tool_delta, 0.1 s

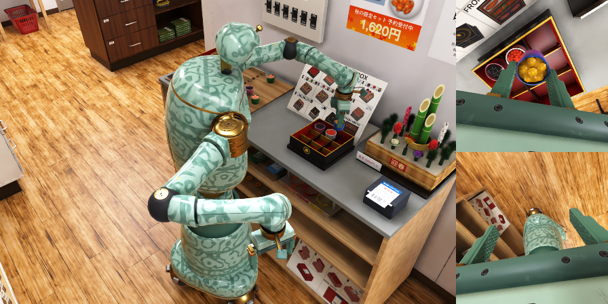R 91 953 648, 1 100 0, -91 1 -41, 110. L 436 968 1326, 0 100 0, -9 0 -100, 47. Base. Camera 1112, -2 65 76, 100 4 0

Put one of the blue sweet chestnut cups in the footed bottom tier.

R500500500 L518512526500500500495 B500500500
